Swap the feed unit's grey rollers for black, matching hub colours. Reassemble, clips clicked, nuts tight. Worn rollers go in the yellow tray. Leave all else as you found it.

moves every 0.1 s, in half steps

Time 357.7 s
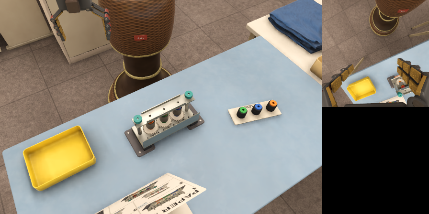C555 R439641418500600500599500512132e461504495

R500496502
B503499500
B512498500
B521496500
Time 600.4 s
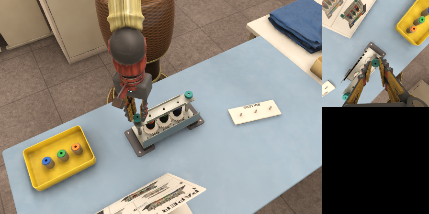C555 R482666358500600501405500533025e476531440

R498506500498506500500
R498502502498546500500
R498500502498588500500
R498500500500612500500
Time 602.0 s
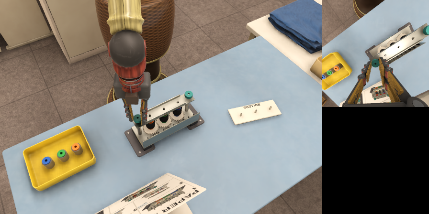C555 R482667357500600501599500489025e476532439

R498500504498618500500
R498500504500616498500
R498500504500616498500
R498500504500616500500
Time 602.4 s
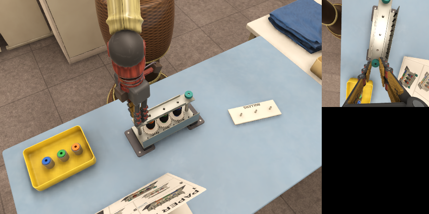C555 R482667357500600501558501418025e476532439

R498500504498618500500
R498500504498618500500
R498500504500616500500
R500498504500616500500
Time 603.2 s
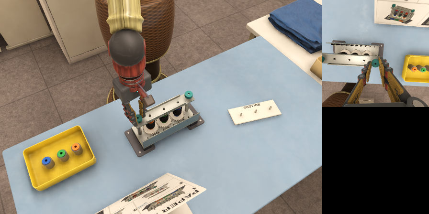C555 R482667357500600500415500447024e476531440

R498498502500534500500
R498498502500510500500
hold
hold
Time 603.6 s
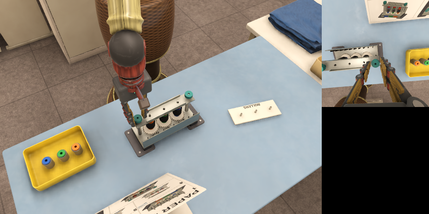C555 R482667357500600500411500454036e476531440

hold
hold
hold
R500498500500454500500
R500498500500408500500
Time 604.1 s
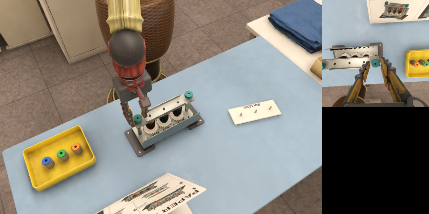C555 R482667357500600500417500444036e476531440

R498496502500386500500
R498496502500384500500
R498496502500384500500
R498496502500384500500
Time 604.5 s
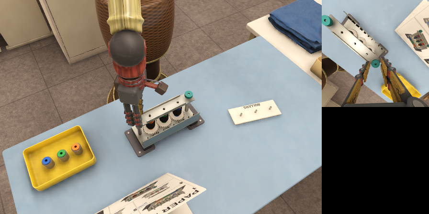C555 R482667357500600500485500401036e476531440

R498496502500384500500
R498496502500384500500
R498498502500384500500
R498496502500384500500
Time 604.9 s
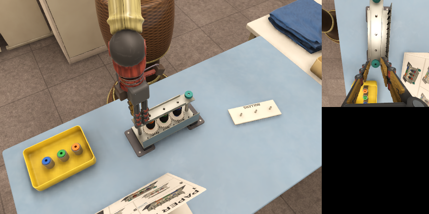C555 R482667357500600500563500423036e476531440

R498496502500384500500
R498496502500384500500
R498498502500384500500
R498496500500386500500
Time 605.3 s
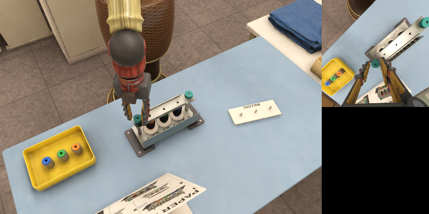C555 R482667357500600500600500496036e476531440

R498496500500386500500
R500496500500384500500
R500498502500384500500
R500496502500384500500
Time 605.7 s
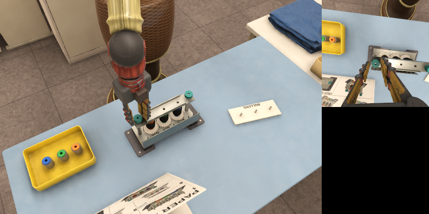C555 R482667357500600500571500571036e476531440

R498496504500384500500
R498496502500384500500
R500498502500384500500
R500498502498384500500
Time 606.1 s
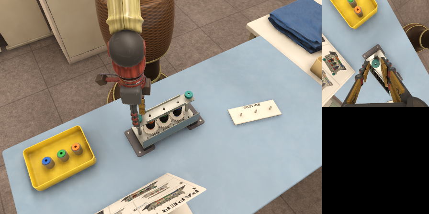C555 R482667357500600500494500600036e476532440

R500498504498384500500
R498496504500384500500
R498494502500384500500
R498496502500392500483
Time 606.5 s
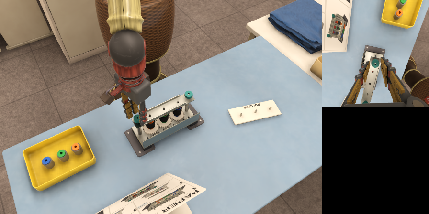C555 R482667357500600500422500563036e476531440

R500496502500426500500
R500496502500466500500
R498496502498490500500
hold
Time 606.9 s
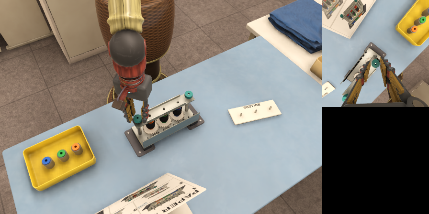C555 R482667357500600500405500532029e476531440

R498498502500500500500
R498496502
hold
R498496502500500500492
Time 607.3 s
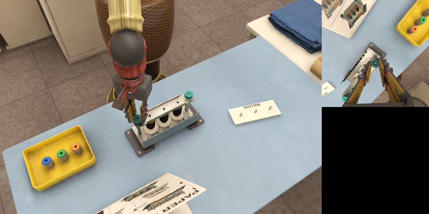C555 R482667357500600500405500532024e476531440

hold
hold
hold
hold
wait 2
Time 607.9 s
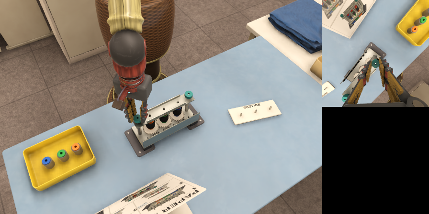C555 R482667357500600500405500532024e476531440

R498496502500546500500
R496496502500594500500
R496496502500614500500
R496496502500616500500
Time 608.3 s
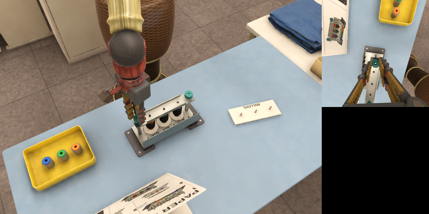C555 R482667357500600500442500582024e476531440

R496496502500616500500
R496496502500616500500
R496496502500616500500
R496496504500616500500
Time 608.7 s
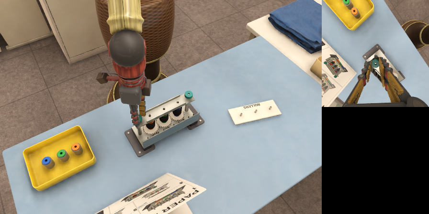C555 R482667357500600500523500597024e476531440

R496496504500616500500
R498496504500616500500
R498496504500616500500
R498496504500616500500
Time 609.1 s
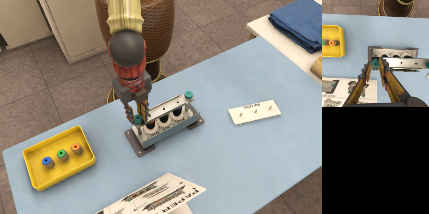C555 R482667357500600500587500549024e476531440

R498496504500616500500
R498496504500616500500
R498496504500616500500
R498496504500616500500
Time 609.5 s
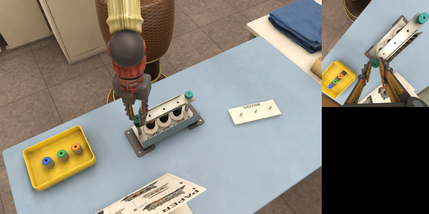C555 R482667357500600500595500468024e476531440

R498496504500616500500
R498496504500616500500
R498496504500616500500
R498496504500616500500
